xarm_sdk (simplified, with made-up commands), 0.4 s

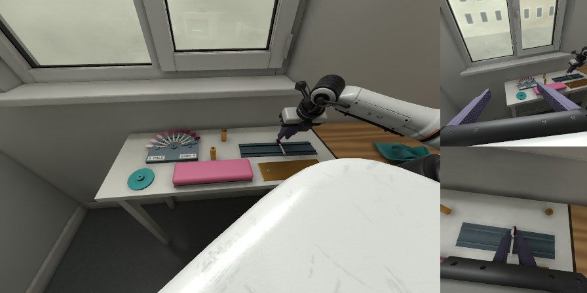R 322 -554 69, 32 -23 -92, -60 -80 0, 20. L 327 237 367, 70 -64 -32, -67 -74 2, 128. Base. Head -40 45. Camera 133 -52 470, 55 -45 -71, -64 -77 0
right.set_servo_cartesian([321.9, -553.8, 69.0, -180.0, -23.2, -36.6])
right.set_gripper_position(132)
left.set_servo_cartesian([327.1, 237.3, 367.0, 176.9, -71.0, -39.1])
left.set_gripper_position(850)
base.move(0.0, 0.0, 0.0)
head.move(-39.6, 44.9)

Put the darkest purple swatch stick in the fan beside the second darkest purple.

right.set_servo_cartesian([321.6, -554.7, 50.9, -180.1, -23.2, -36.7])
left.set_servo_cartesian([327.3, 237.1, 367.2, 176.9, -71.0, -39.1])
base.move(-0.1, 0.1, 0.0)
head.move(-39.5, 44.8)
